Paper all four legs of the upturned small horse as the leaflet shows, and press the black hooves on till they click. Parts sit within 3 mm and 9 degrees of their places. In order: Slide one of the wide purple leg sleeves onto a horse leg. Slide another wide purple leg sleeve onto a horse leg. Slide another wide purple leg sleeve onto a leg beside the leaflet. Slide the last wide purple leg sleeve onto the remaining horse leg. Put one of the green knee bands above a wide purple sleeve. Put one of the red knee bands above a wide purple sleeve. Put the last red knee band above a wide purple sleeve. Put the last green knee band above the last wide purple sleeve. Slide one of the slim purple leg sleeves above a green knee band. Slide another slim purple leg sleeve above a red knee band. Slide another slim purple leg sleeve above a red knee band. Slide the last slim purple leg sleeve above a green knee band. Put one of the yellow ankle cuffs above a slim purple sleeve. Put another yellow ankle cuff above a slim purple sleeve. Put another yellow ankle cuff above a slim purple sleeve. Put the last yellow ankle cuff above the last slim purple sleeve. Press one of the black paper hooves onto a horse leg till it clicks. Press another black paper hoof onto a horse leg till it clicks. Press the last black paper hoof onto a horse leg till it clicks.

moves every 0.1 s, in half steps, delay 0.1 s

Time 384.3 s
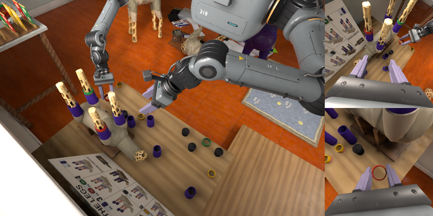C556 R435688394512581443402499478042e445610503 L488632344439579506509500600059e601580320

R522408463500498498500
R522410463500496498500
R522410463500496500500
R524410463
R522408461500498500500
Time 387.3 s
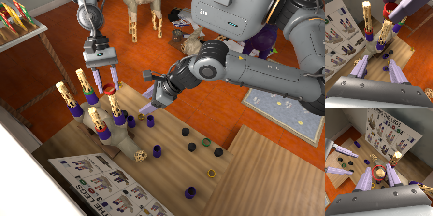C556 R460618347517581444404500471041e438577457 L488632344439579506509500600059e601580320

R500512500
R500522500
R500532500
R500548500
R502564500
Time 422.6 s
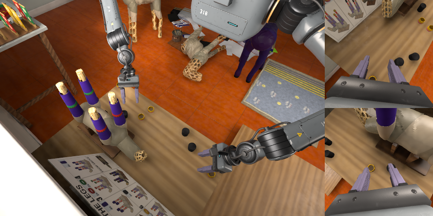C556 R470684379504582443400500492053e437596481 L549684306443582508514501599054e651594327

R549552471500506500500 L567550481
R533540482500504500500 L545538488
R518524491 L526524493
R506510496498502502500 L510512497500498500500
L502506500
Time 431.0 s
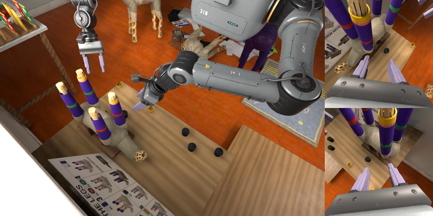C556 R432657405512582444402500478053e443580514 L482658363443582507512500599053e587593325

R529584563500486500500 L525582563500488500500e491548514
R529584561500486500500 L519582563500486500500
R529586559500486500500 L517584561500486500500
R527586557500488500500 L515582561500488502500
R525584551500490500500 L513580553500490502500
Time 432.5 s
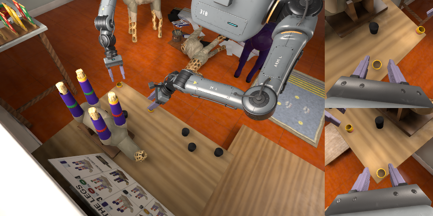C556 R443695429522582447408500462053e446586519 L489695388443582497496500600053e582617336

R498550502 L500550500
R498548500500500500500 L500550500
R500540502 L500538500
R500524500 L500522500
L500510500
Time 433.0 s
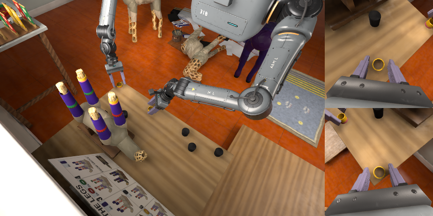C556 R442706429522582447408500461053e443590513 L489706388443582497495500600053e582621339

hold
hold
R498500500500500500478 L500498500500500500479
hold
hold
hold
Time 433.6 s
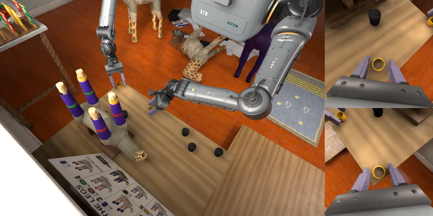C556 R442707429522582447408500461034e443591512 L489706388443582497495500600053e582621339

hold
hold
hold
hold
hold
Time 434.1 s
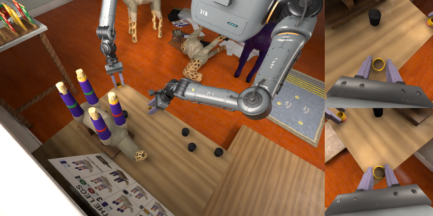C556 R442707429522582447408500461034e443591512 L489706388443582497495500600034e582621339

hold
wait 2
R498488492 L498488496
R491474484 L494470492
R480454471 L487444483
R474436459 L485422479
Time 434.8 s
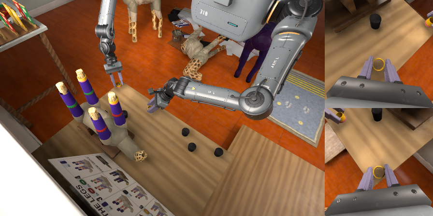C556 R440701426522582447408500462034e443589513 L488700386442582497495500600034e582618337

R470424453 L483408475
R468420454500498500500 L481404473500502498500
R466418456 L479402473e487444481
R464418456500498500500 L479402473500502500500
R464418456 L479402473500502500500
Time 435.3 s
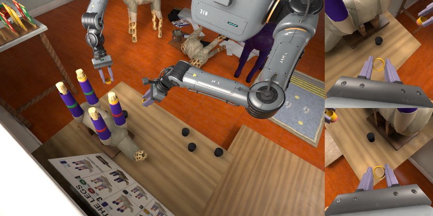C556 R431679414522582447408500461034e442584511 L482673379442582498497500600034e580604332

R464418456500498500500 L479404473500504498500
R464416456 L477402473
R464416456500496500500 L475404471500502500500
R466416454 L474404469500502500500
R468418454 L472404467500504500500
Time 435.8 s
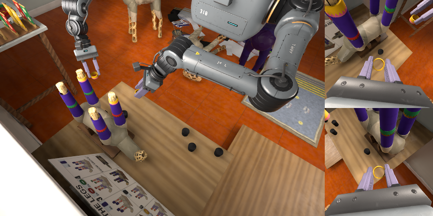C556 R421653400524582448409500458034e439580503 L475644370442582500500500600034e577589329

R469418451500498500500 L470406465
R471418449500496500500e487468445 L466410464500502500500
R473420445 L460416458
R475422441502498500500 L455424450500502500500
R479428437502498500500 L447438441500504500500
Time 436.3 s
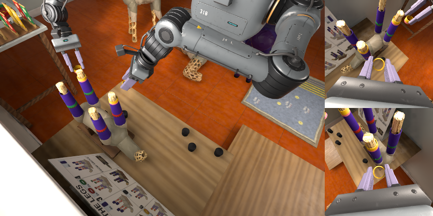C556 R413631385525582449410500456034e435572487 L465621358443582501502500600034e573575331

R482432431500498500500 L442456431
R488440423 L438476425500502500500
R494450416500498500500 L438492423500502500500
R500468414 L440504423
R504482422500498502500 L448508431
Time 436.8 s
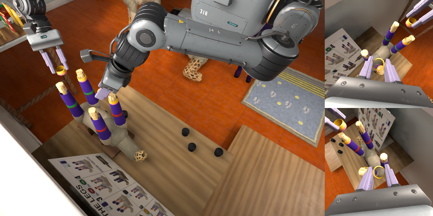C556 R411618363527582449411501454034e438563461 L448617337443582503504499600034e562568339

R507494444 L464508452
R504500464 L479506471
R501502484 L489506487
hold
hold
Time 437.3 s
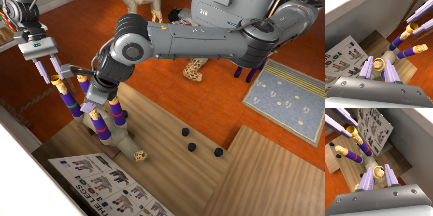C556 R412618356526582449411500454034e441562451 L444618332443582502504500600034e556567345

hold
R498506502 L502506500500502500500
R498514502 L502512500
R500524502 L500524500
R500532502 L500532500
R500540502 L500540500
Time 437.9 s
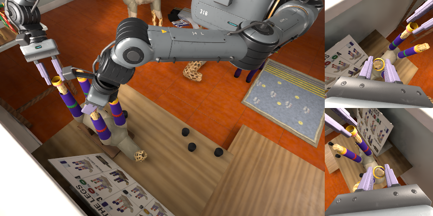C556 R412622357526582449411500454034e440564452 L444622331443582503505500600034e556569344

R500544500 L500542500
R500540500 L500540500
R500530500 L500530500
R498520498 L500522500
R500512500500500500514 L500514500500500500514
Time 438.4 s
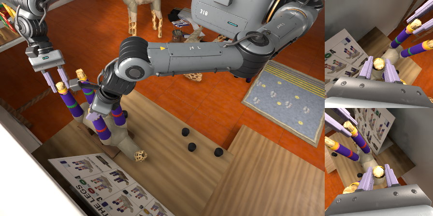C556 R412632357526582449411500454034e439569453 L444632332443582503505500600034e556575343

R500506500
hold
hold
hold
R500500500
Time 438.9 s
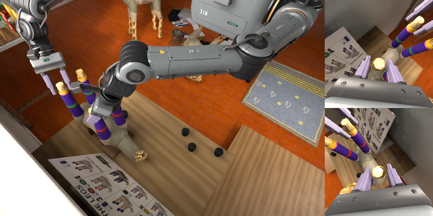C556 R412633357526582449411500454048e439570453 L444633332443582503505500600048e557575343

hold
hold
R495500512500500500508 L512500499500500500508
R485498529 L526500497
R477498555 L548502496
R476498579 L566508499
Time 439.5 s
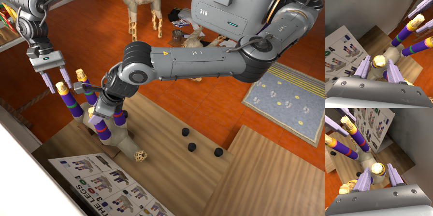C556 R409632363526582449411500454048e438569458 L450633331443582503505500600049e563576337

R491502595500502500500 L578516498
R515508595 L580522498
R546518582500502498500 L580528498
R573524562500504498500 L578532496500502500500
R590526541500504500500 L580536494
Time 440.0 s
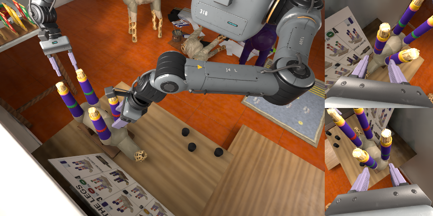C556 R416636386525582448410500457056e435574488 L472639331443582503505500600056e585583325

R598528527500504500500 L578536496
R601530515500504498500 L576536496500502500500
R600532505500504498500 L576536496
R600534499500504498500e503508518 L576536496502502500500
R600534493500504500500e504506506 L576536496502504500500
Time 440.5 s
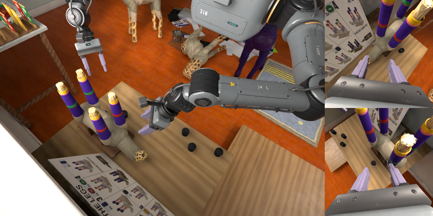C556 R443644390522582447408500461056e438578500 L493649330443582504506500600056e606589320

R600534489500506500500e498512492 L576538496
R599534483500506500500e495516478 L574540496500502500500
R597536479498506500500e492514470 L576538498
R595536477498506498500 L576536496500502500500e574506506
R593536473500504498500 L576538496500504500500
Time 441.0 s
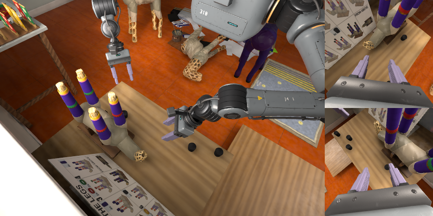C556 R468653386519582446406499466056e436581493 L512658329443582505508500600056e627593320

R593538469500504500500 L574538496
R592540465500506500500 L574540496500502500500
R590540465500506500500 L576538496500502500500
R588542461500506500500 L576538496
R586544458500506500500 L576538496500502500500
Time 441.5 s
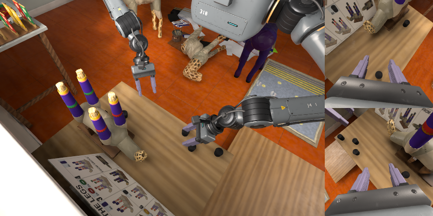C556 R493664377517582445404500471056e436590470 L533669328443582506511500599056e647594325

R584544456500506500500 L576538496
R582546454500504500500 L576540498500502500500
R580548452500504500500 L574542498500502500500
R578550452500504500500 L574542498502502500500
R576552452498504500500e552544421 L572542496
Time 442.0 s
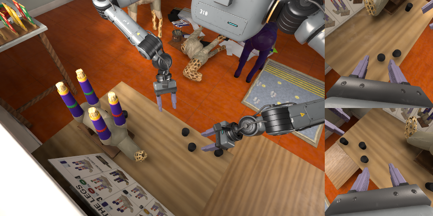C556 R518678363514582445403500475056e447604445 L556681328443582507513500599056e663593333

R572554452498504500500 L570544496500502500500
R566556457500504500500 L564546499
R558552465 L554542497
R541538476 L538532500
R521522487 L522520499
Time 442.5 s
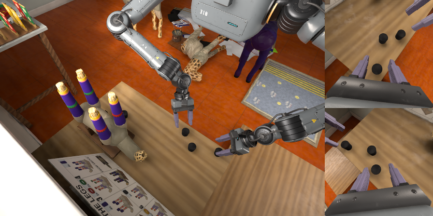C556 R534691353513582444402500478056e461614430 L571691327443582508514500599056e670591338

R508510496500502500500 L506510500
hold
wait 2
L500500500
R500502500 L500502500
R500516500 L500516502
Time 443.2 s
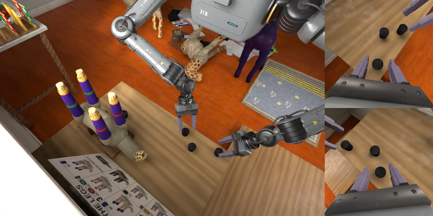C556 R536693352512582444402500479056e462615429 L572693327443582508513500599056e670592338

R498530500500498500500 L500530502
R498538500 L500538502
R500538500 L500538500
R502530500 L500528498
R500516500 L500516500
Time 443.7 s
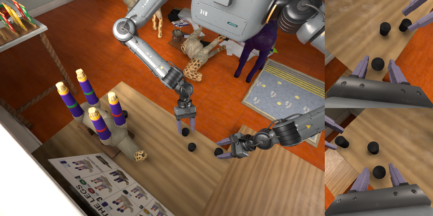C556 R536702352513582444402500478056e464618429 L572702328443582508514500599056e667596337

R500506500 L500508500
R500502500
L500500500
R500500500500500500477 L500500500500500500477
hold
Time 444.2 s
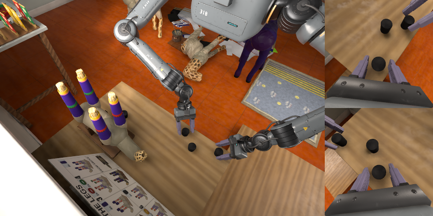C556 R536703352513582444402500478056e464619429 L572703328443582508513500599056e667597337

hold
hold
hold
hold
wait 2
R492490500 L492488502
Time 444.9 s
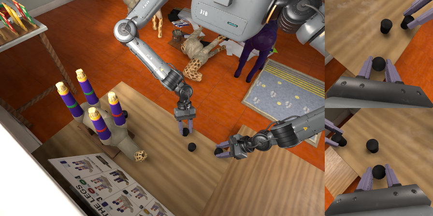C556 R536703352513582444402500478037e464619429 L572703328443582508514500599037e667597337

R480478503 L480476503
R460458506 L458458506e489486489
R444442511 L442442509
R432434511 L430434512498502500500
R429434514500502500500 L427432516
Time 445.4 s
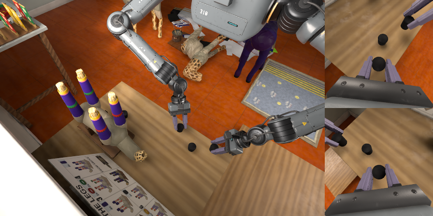C556 R524691354513582444402500478037e455610436 L560691329443582508514501599037e663594334

R429434514 L427432518500502500500
R427432514500502502500 L427432516
R427434514 L427430516502502500500
R427434516502502500500 L427430518
R429434516 L427432518500502500500
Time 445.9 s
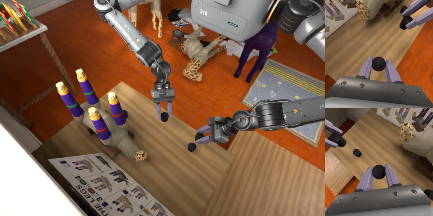C556 R504672358511582443402499480037e443597448 L540672334443582509515500599037e652594327

R429432516500502500500 L427430520
R431430516500502500500e476446549 L429428518500502500500
R431430518500502500500 L429430518500504498500
R431430516500504500500 L429430518
R431430516 L429428520500502500500e423470482
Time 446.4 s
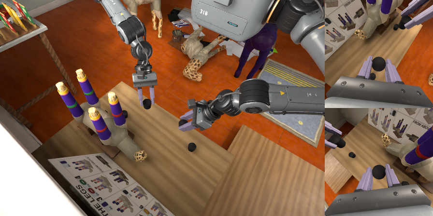C556 R485653362510582443402500482037e437584463 L520652339444582510518500598037e632590320

R433430515502502500500 L431430520500502500500
R431430516502502500500 L429430518
R429432516500502500500 L427432518500502500500
R427434518500502500500 L425434518
R427436518500502500500 L423436518500502500500
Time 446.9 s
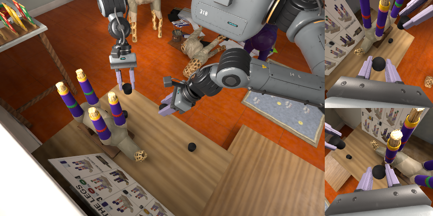C556 R463632367509582443401500484037e435575476 L498632344444582511519500598037e610581318

R425436516500504500500 L421438518
R421442514 L417442516500502500500
R419446516e503478524 L415448514
R413454516500502500500e503478522 L411456513498502502500
R411462515 L408464511
